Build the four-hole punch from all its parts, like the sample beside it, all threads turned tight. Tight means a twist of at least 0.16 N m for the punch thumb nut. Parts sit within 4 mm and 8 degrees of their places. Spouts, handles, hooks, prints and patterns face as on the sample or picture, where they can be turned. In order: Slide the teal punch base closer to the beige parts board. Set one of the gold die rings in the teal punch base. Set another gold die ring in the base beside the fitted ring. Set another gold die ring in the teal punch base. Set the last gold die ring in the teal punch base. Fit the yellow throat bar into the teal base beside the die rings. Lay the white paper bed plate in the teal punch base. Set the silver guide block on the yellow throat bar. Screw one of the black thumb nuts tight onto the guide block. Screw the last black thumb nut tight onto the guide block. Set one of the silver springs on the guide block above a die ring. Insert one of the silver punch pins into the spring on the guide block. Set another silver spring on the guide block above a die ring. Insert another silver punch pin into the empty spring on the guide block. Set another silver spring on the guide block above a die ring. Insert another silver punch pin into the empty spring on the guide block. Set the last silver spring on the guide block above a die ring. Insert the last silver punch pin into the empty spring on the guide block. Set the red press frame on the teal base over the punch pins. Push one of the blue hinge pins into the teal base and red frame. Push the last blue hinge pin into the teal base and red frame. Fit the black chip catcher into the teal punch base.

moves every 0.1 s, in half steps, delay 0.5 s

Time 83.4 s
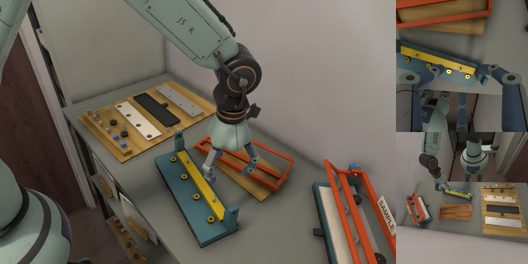C539 R514617362502600503527502404075t500454647i540523647m461523647e447501346

R433500589501476494500
R432500587503478494500
R432502587504478496500
R434506585502476496500
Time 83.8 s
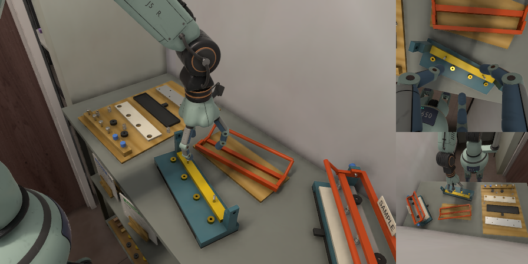C539 R500617382505600505544502410075t500454647i540523647m461523647e438496352

R436514583501476494500
R438526581501478494500
R438536583501476494500
R440546580501476494500
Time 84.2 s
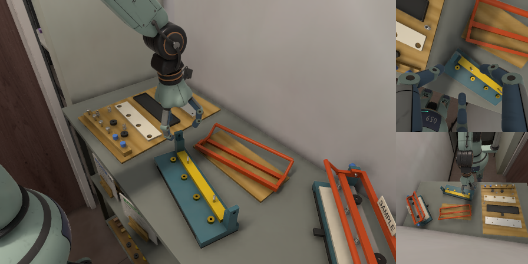C539 R485617401509599507560500420075t500454647i540523647m461523647e430494357

R441550576501478494500
R441552576501478494500
R440552578501476494500
R441552574501476494500
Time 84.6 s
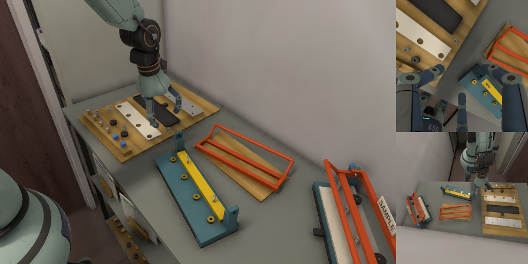C539 R470621420513599509573497432075t500454647i540523647m461523647e426495365

R445550570501478494500
R454540559501482494500
R466530544500488496500
R481518526500492498500
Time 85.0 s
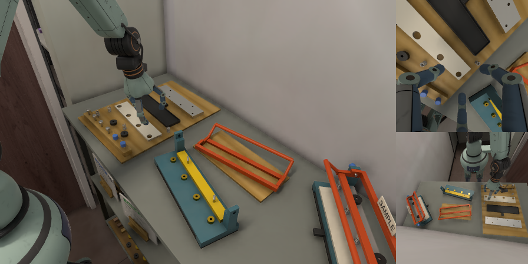C539 R457633437516598512584493446075t500454647i540523647m461523647e425501378

R491508513
R496502504
hold
hold
